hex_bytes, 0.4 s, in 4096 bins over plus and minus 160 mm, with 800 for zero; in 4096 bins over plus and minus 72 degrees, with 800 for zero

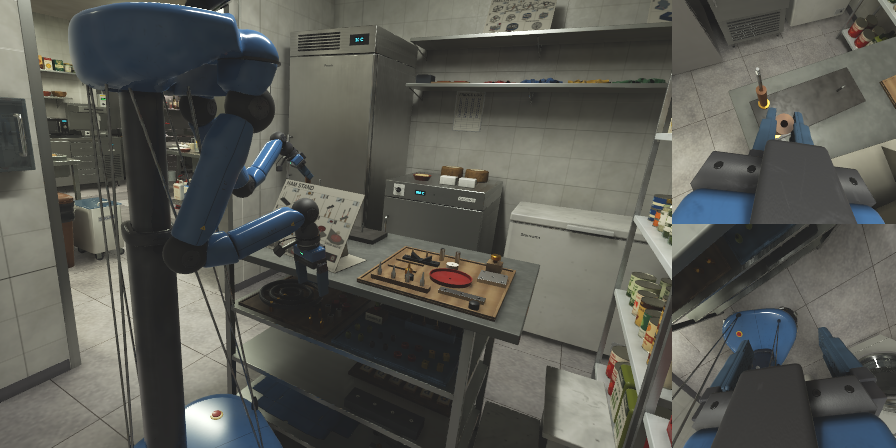R -43 465 1028, 12 99 9, 62 -1 -78, 94. L -116 264 1813, 61 73 31, 46 0 -89, 23. Base. Camera 1383, 1 26 96, 100 -5 0

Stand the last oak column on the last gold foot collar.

8008008008008008000005DD801A48800800800FF6800800800
